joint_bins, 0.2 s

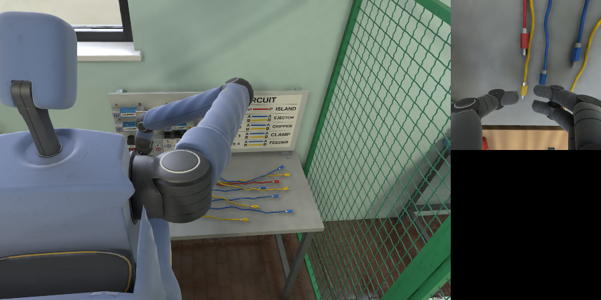R joints 81 24 -116 95 -53 -9 -18, 702 -35 50, 0 14 -99, -100 6 0, 22, tips 0 -23 158, 15 22 160, -15 22 160. Torso joints 915. Base. Camera -428 -253 1289, 73 -11 -68, -11 -99 5

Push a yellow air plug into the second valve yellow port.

127 126 125 124 132 129 126 38 128 128 128 128 128 128 128 128 128 126 128 128 128
